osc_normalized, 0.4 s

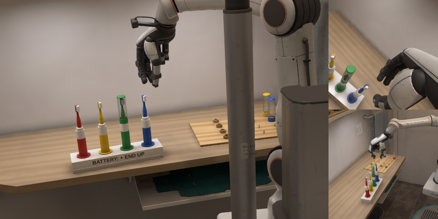R 543 328 265, 1 3 -100, 92 38 2, 35, tips 21 38 176, 34 94 178, 9 95 178, -14 56 93, -30 56 84. Camera -914 320 639, 95 -2 -31, -4 -100 -8

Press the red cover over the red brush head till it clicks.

[0.101, -0.556, -0.083, -0.002, 0.001, -0.180, 0.48, 0.000, 0.000, 0.000, 0.000, 0.000, 0.000, 0.000, 0.000, 0.000, 0.000, 0.000, 0.000, 0.000, 0.000, 0.000]
